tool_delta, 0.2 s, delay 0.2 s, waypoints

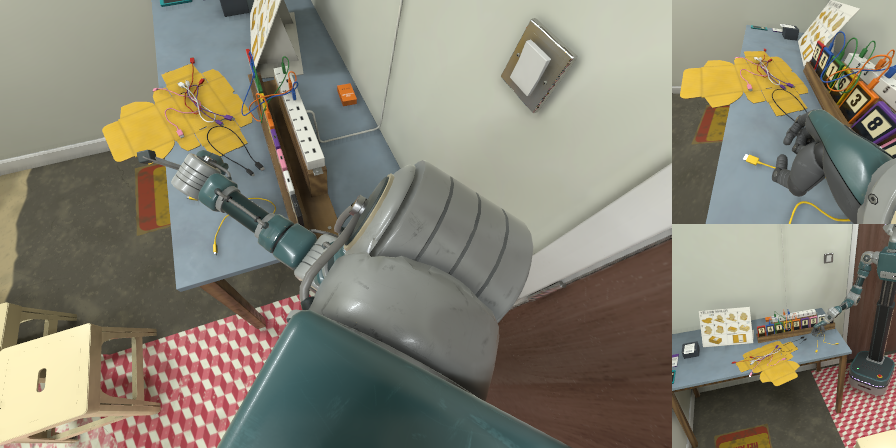R -357 663 481, -44 90 6, 15 1 99, 7, tips 18 31 106, 18 63 107, 6 43 74, -10 40 66, -22 39 60. Base. Head -63 62. Camera 1564, 0 88 47, 100 0 0

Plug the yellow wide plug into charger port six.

R483502523500500500501t500500500m499500501r500500500l500500500 B501500500
